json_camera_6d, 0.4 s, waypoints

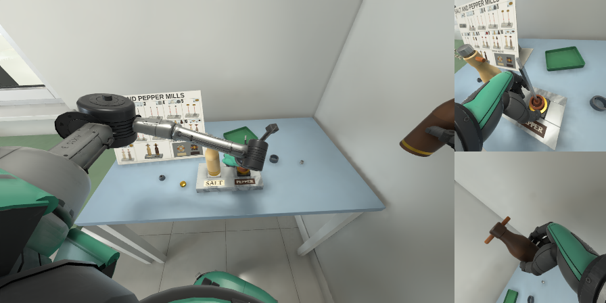R 419 -47 288, -40 -52 75, 91 -30 27, 47, tips 15 13 124, 21 75 125, 4 76 125, -12 75 121, -28 90 109. L 56 40 584, 29 47 84, 73 46 -51, 35, tips 15 -12 125, 15 -81 125, 6 -44 74, -10 -41 66, -21 -39 60. Base. Head 21 40. Camera 531, -3 -72 -70
{"right": {"position": [0.419, -0.047, 0.288], "rotation": [-0.087, -0.796, -0.598, 0.913, -0.304, 0.272], "gripper": 0.047, "thumb": [0.015, 0.013, 0.124], "index": [0.021, 0.075, 0.125], "middle": [0.004, 0.076, 0.125], "ring": [-0.012, 0.075, 0.121], "little": [-0.028, 0.090, 0.109]}, "left": {"position": [0.056, 0.040, 0.584], "rotation": [0.625, -0.752, 0.206, 0.726, 0.465, -0.507], "gripper": 0.035, "thumb": [0.015, -0.012, 0.125], "index": [0.015, -0.081, 0.125], "middle": [0.006, -0.044, 0.074], "ring": [-0.010, -0.041, 0.066], "little": [-0.021, -0.039, 0.060]}, "base": [0.000, 0.000, 0.000], "head": [0.373, 0.701]}

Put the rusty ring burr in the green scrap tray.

{"right": {"position": [0.419, -0.047, 0.288], "rotation": [-0.087, -0.796, -0.599, 0.913, -0.304, 0.272], "gripper": 0.032, "thumb": [0.015, 0.031, 0.121], "index": [0.021, 0.065, 0.124], "middle": [0.005, 0.071, 0.124], "ring": [-0.013, 0.072, 0.121], "little": [-0.028, 0.090, 0.109]}, "left": {"position": [0.063, 0.054, 0.604], "rotation": [0.625, -0.753, 0.206, 0.726, 0.465, -0.507], "gripper": 0.030, "thumb": [0.015, -0.015, 0.124], "index": [0.015, -0.078, 0.125], "middle": [0.006, -0.043, 0.074], "ring": [-0.011, -0.041, 0.066], "little": [-0.021, -0.039, 0.059]}, "base": [0.000, 0.000, 0.000], "head": [0.372, 0.701]}
